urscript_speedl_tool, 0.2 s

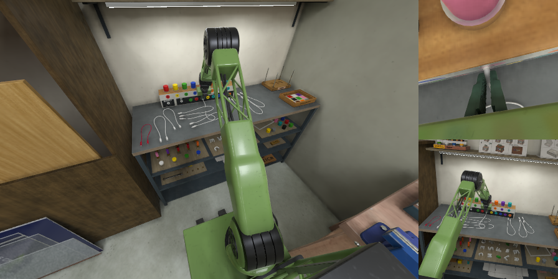R -58 613 1116, -13 89 44, 96 0 29, 10. Base. Camera 647, 0 71 71, 100 0 0

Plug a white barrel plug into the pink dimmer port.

speedl(in_tool([-0.020, -0.004, -0.011, 0.00, 0.00, 0.00]), a=5)
rq_move(255)
set_base([0.000, 0.000, 0.00])
